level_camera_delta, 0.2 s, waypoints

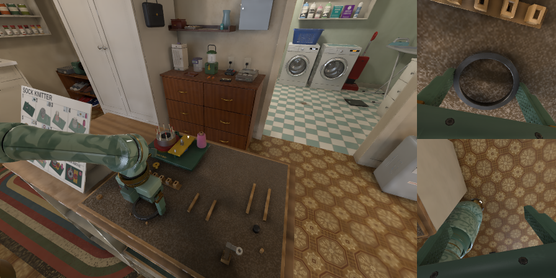R 447 237 24, 0 100 -1, 91 0 -41, 110. L -181 439 258, 0 100 0, 91 0 -42, 91. Base. Camera 470, 0 60 80, 100 0 0

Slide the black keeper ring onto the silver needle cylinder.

R500500500 L500483507500499500490 B500500500
